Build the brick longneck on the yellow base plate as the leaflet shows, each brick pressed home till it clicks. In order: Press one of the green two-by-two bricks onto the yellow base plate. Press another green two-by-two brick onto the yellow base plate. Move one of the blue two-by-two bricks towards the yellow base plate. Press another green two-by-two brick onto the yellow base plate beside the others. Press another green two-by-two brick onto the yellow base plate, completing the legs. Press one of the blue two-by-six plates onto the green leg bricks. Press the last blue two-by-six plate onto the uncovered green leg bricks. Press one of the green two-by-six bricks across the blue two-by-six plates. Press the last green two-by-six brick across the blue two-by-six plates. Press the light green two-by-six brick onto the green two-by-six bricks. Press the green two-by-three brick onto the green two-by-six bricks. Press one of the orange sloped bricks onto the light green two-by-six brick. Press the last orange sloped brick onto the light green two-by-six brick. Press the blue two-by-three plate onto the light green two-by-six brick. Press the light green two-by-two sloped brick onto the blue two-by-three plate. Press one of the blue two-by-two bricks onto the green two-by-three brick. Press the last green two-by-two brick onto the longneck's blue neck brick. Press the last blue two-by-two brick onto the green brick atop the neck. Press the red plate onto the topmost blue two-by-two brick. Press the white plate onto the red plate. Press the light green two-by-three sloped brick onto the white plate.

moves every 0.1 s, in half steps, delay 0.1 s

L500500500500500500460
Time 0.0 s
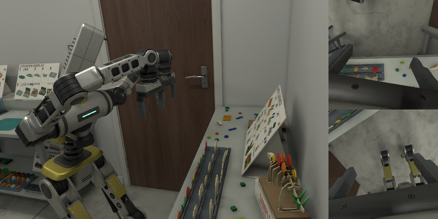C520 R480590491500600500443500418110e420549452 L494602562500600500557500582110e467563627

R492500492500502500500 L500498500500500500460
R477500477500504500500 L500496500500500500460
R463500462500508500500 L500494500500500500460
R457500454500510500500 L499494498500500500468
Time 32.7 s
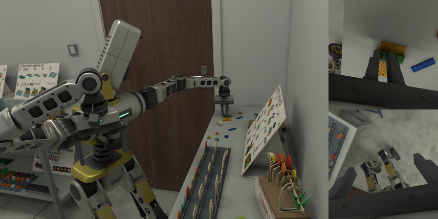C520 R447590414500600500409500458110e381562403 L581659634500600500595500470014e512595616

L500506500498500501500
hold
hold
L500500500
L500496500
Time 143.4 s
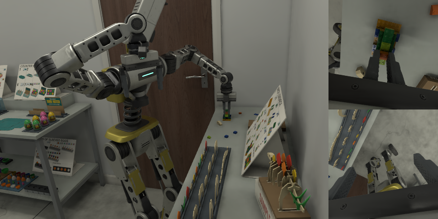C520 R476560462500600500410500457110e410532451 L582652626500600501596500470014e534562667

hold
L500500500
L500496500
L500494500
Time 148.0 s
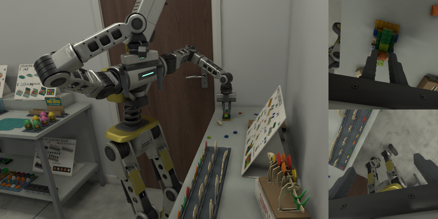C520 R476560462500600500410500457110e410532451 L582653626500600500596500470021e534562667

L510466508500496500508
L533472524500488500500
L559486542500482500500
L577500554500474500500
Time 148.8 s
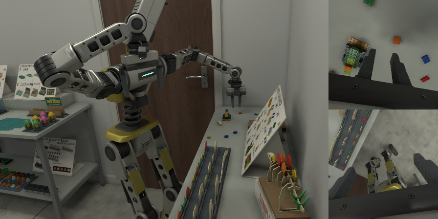C520 R476560462500600500410500457110e410532451 L601649640500600500600500494029e540563663

L521532515502490499500
L508520506
L502508501
hold
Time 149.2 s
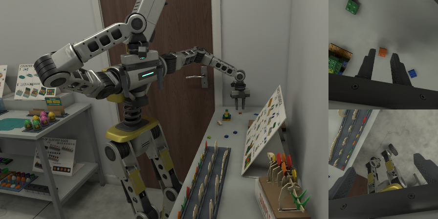C520 R476560462500600500410500457110e410532451 L607655644499600500600501502029e546565659

hold
L499514498499502498500
L498528499499504498500
L498528499
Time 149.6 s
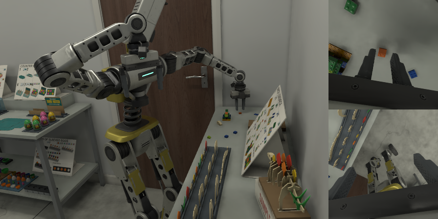C520 R476560462500600500410500457110e410532451 L607656644500600500600500501029e547565658

L500520500
L502510499
L500506500
hold
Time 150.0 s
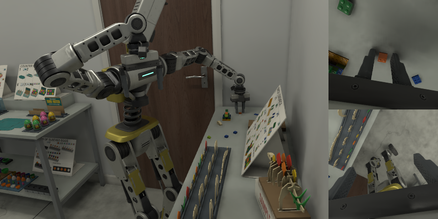C520 R476560462500600500410500457110e410532451 L607661643501600500600499500029e548565657

hold
L500500500500500500470
hold
hold
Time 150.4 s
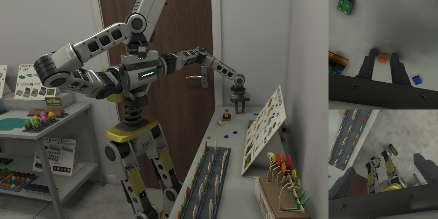C520 R476560462500600500410500457110e410532451 L607661643501600500600499500028e549565657

hold
L500496500
L495484497500502500500
L486470493500504500500
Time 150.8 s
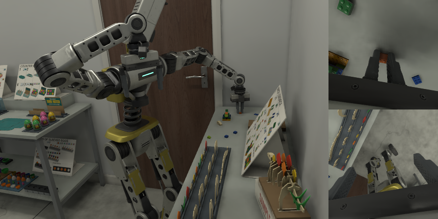C520 R476560462500600500410500457110e410532451 L607660643500600500600500500015e548565657

L468458482500510500500e460492529
L449452472500518500500e450494538
L435450466500524500500e442492540
L430450463499526502500e443494534
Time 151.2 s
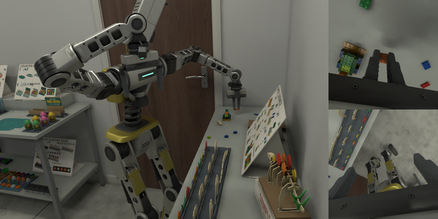C520 R476560462500600500409500457110e410533451 L599651639501600500600499490015e541564663

L432464462499524502500
L440484468501520502500
L459506480501514502500
L478522489500510500500
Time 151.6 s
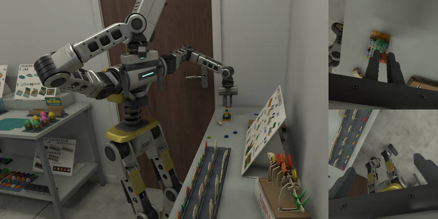C520 R476560462500600500410500457110e410532451 L586645632501600500597499475015e530562669

L492520494
L499510498
hold
hold
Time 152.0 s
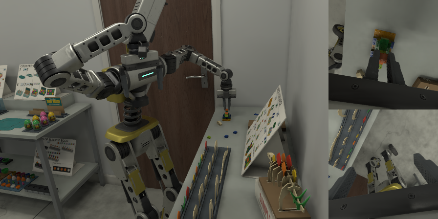C520 R476560462500600500410500457110e410532451 L584648631501600500596499471015e530562669

hold
L498506499
L496512499
L495512497
L497510497
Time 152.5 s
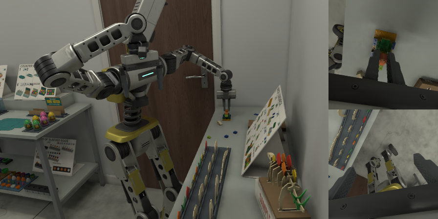C520 R476560462500600500410500457110e410532451 L583650631501600500596499471015e531562668

L499508498
L500506500
L500508500
L500508500
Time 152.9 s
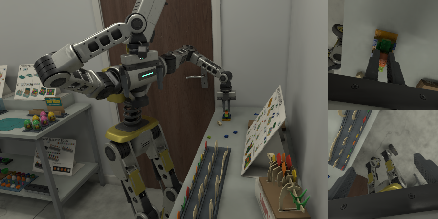C520 R476560462500600500410500457110e410532451 L583651630501600500596499471015e532562668

hold
L500504500
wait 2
L500500500
L500494500
hold
L499498498
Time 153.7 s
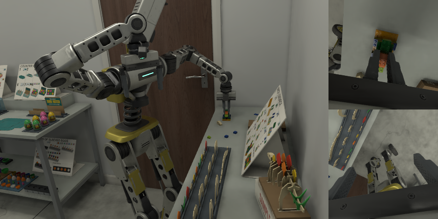C520 R476560462500600500410500457110e410532451 L583652630501600500596499471015e532562668

L501506498
L502510499
L500508500
hold
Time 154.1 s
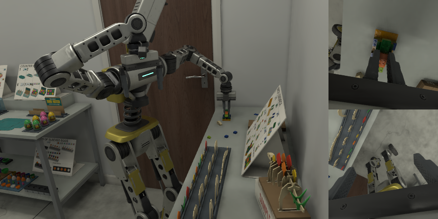C520 R476560462500600500410500457110e410532451 L583652630501600500596499471015e532562668

hold
L499510502501498502500
L497514503
L495518503501500502500
L495518503
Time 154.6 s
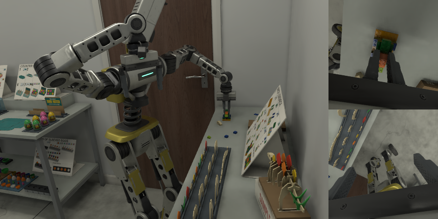C520 R476560462500600500410500457110e410532451 L583652630501600500596499472015e532562668

L495518503
hold
L497510503
L499502502501500502500
hold
L500502500500500500510
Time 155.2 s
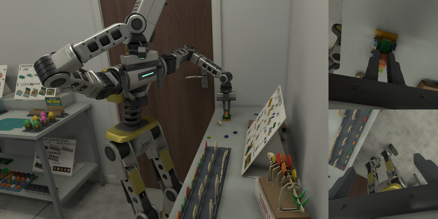C520 R476560462500600500409500457110e410532451 L583652630501600500596499471015e532562668

L500502500500500500507
hold
hold
L500496500
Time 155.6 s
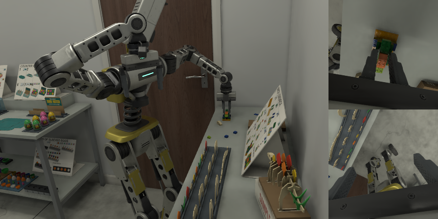C520 R476560462500600500410500457110e410532451 L583653630501600500596499471022e532562668

L506480500500496500500
L517466502500490500507e493508506
L548470502500474500500
L582486503500456500500
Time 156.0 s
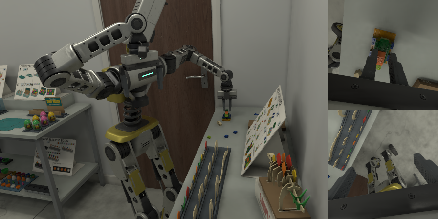C520 R476560462500600500410500457110e410532451 L585649630501600500597499475029e531562668

L602498504500442500500
L607502505500432500500
L605506507500428500500
L605512505500428500500
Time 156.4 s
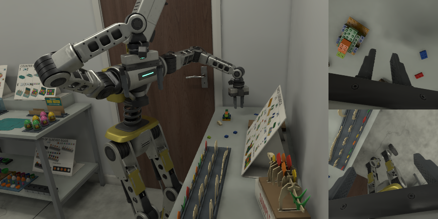C520 R476560462500600500410500457110e410532451 L604647631500600500599500515029e544564660

L597518505500436500500
L584524504501448498500
L559532505501462498500
L534534503501476498500
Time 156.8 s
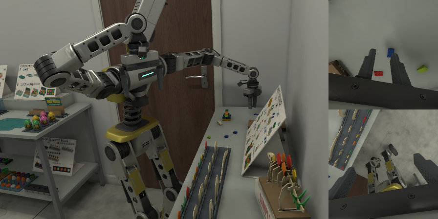C520 R476560462500600500410500457110e410532451 L625650632500600500581500558029e559568645

L513524503502488499500
hold
hold
hold
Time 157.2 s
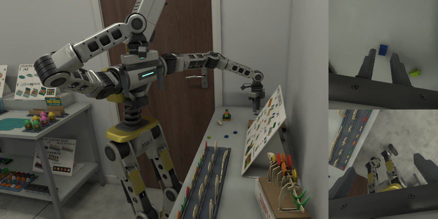C520 R476560462500600500410500457110e410532451 L629655632500600500574500567029e563571638

L500516500
L500530500498498499500
L499530498
L500520500
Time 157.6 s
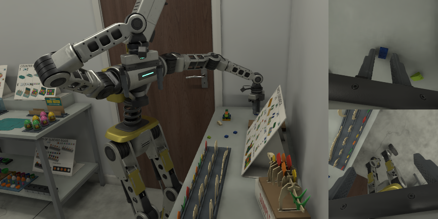C520 R476560462500600500410500457110e410532451 L629659633500600500574500568029e564573637

L499510498
L500504500
hold
L500500500500500500471
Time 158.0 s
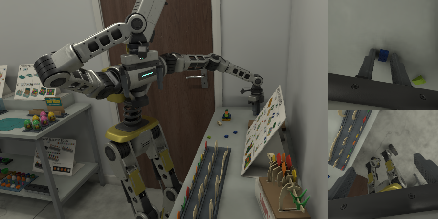C520 R476560462500600500410500457110e410532451 L629661632501600499574500568029e564574636

L500500500
hold
hold
L498498501
L493486498502504499500
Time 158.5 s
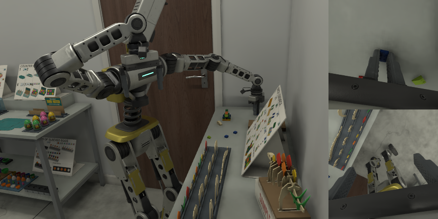C520 R476560462500600500410500457110e410532451 L629661632501600499574500568015e564574636

L482472496502508499500
L460468490501520502500
L436470484499534502500
L418468480498546501500
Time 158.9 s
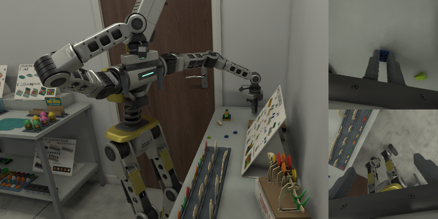C520 R476560462500600500410500457110e410532451 L625657631501600500578499562015e561570643

L411466478500556500500
L407466477500562500500
L406468475501564502500e437490550
Re499504498 L407472477499562502500e440496545
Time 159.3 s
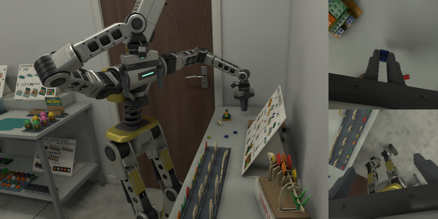C520 R476560462500600500410500457110e410532451 L606650627501600500596499527015e548564657

L409476477499558502500e444498538
L416488479501550502500
L427502482501540502500
L451516488501528502500
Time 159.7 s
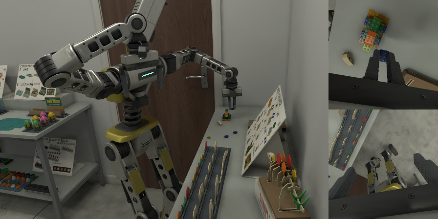C520 R476560462500600500410500457110e411533450 L587645622501600500599499485015e536563666

L473524493501518502500
L489518497
L496508499498502501500
L500502500
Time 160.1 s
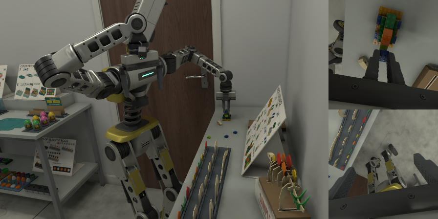C520 R476560462500600500410500457110e411533450 L580648620500600500596500471015e534563667

hold
hold
L501506502
L501512504
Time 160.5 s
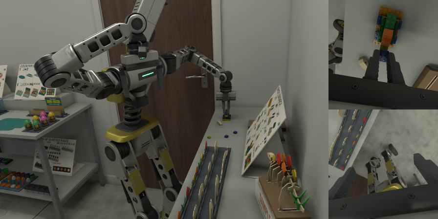C520 R476560462500600500410500457110e411533450 L580649620500600499596500471015e534563667

L501512504
L501510504
L501508502
L500506500
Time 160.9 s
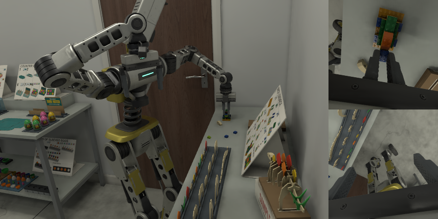C520 R476560462500600500410500457110e411533450 L580651621500600499596500471015e535563666

L500508500
L500508500
L500506500
hold
hold
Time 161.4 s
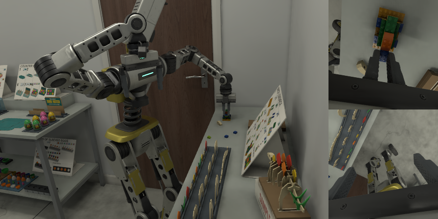C520 R476560462500600500410500457110e411533450 L580652621500600499596500471015e535563666

L499510502
L497514505
L497516505502500501500
L495516505
hold
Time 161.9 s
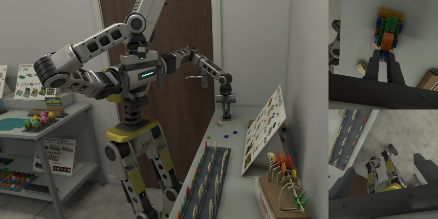C520 R476560462500600500410500457110e411533450 L580653621500600500596500471015e536563666

hold
L499510502501500502500
L501502502
L500500500
L500500500500500500510
L500500500500500500507
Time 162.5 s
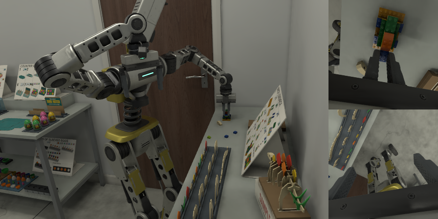C520 R476560462500600500410500457110e411533450 L580653621500600500596500471015e536563666

hold
L500500500
L500498500
L497482497500498500500
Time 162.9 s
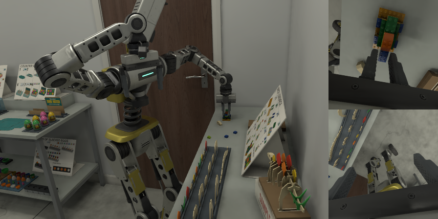C520 R476560462500600500410500457110e411533450 L580653621500600500596500471022e536563666

L493468489500494500507
L477470467500482500500
L462482442500468500500e510508497
L449494425500454500500
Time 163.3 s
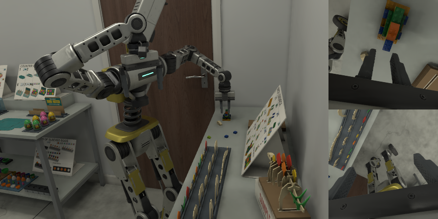C520 R476560462500600500410500457110e411533450 L577647616500600500598500480029e534562667

L445500417500444500500
L441502419500436500500
L443504418500432500500
L443506418501432502500
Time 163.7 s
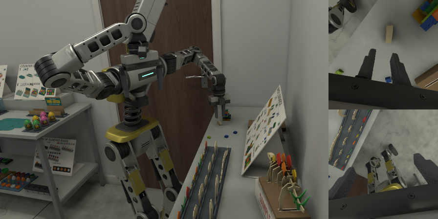C520 R476560462500600500410500457110e411533450 L565647599501600500598499522029e541564663

L445506417499434502500
L445508417498434501500
L443512420500436500500e571512419
L449518427500446500500
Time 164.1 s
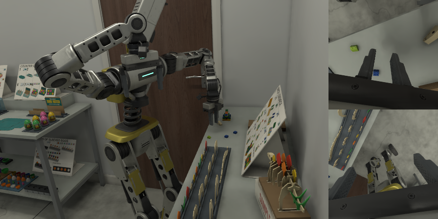C520 R476560462500600500410500457110e411533450 L553649581501600500576500565029e555567651

L459522439498458501500
L471528460498470501500
L484528477498480501500
L493518489
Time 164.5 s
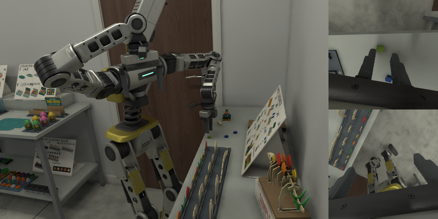C520 R476560462500600500410500457110e411532450 L545654570501600500555500583029e566571634

L499506496500498500500
hold
hold
L500514500500498500500
